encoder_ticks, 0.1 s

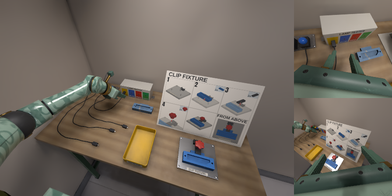R joints 10 54 31 141 -126 99 -32, 391 -300 359, 69 48 -54, 61 -78 9, 110. L joints 49 48 -49 78 -129 53 -20, 624 329 86, 61 -27 -75, -42 -91 -1, 42. Torso joints 388. Base. Head 16 43. Camera 129 23 581, 70 20 -68, 27 -96 0
2157,2665,2404,3649,617,3176,1689,110,2603,2597,1488,2941,575,2656,1816,42,388,0,0,2048,2229,2538

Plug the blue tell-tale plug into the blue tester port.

2157,2666,2404,3649,616,3176,1689,110,2593,2627,1484,2957,700,2666,1647,42,388,0,0,2048,2229,2538
